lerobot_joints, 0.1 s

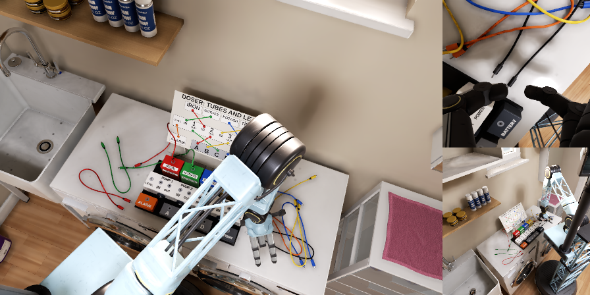R joints 7 54 -1 123 -108 6 -131, 570 -94 82, 7 -11 -99, -62 -78 5, 24, tips 0 -25 158, 30 125 156, 0 23 160, -30 123 159. Torso joints 764. Base. Camera 169 -161 1401, 39 27 -88, 64 -76 5
{"j1.pos": 6.7, "j2.pos": 53.7, "j3.pos": -0.6, "j4.pos": 123.4, "j5.pos": -108.1, "j6.pos": 5.8, "j7.pos": -130.7, "grip.pos": 16, "thumb_x.pos": 0.0, "thumb_y.pos": -25.0, "thumb_z.pos": 157.6, "index_x.pos": 30.3, "index_y.pos": 125.3, "index_z.pos": 156.3, "middle_x.pos": 0.0, "middle_y.pos": 22.8, "middle_z.pos": 159.8, "ring_x.pos": -30.3, "ring_y.pos": 122.8, "ring_z.pos": 158.8, "t1.pos": 763.7, "forward.pos": 0.0, "left.pos": 0.0, "turn_left.pos": 0.0}

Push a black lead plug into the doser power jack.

{"j1.pos": 0.5, "j2.pos": 56.9, "j3.pos": -8.9, "j4.pos": 120.2, "j5.pos": -106.8, "j6.pos": -3.7, "j7.pos": -134.2, "grip.pos": 16, "thumb_x.pos": 0.0, "thumb_y.pos": -24.7, "thumb_z.pos": 157.7, "index_x.pos": 30.3, "index_y.pos": 125.2, "index_z.pos": 156.3, "middle_x.pos": 0.0, "middle_y.pos": 22.3, "middle_z.pos": 159.7, "ring_x.pos": -30.3, "ring_y.pos": 125.2, "ring_z.pos": 156.8, "t1.pos": 763.7, "forward.pos": 0.0, "left.pos": 0.0, "turn_left.pos": 0.0}
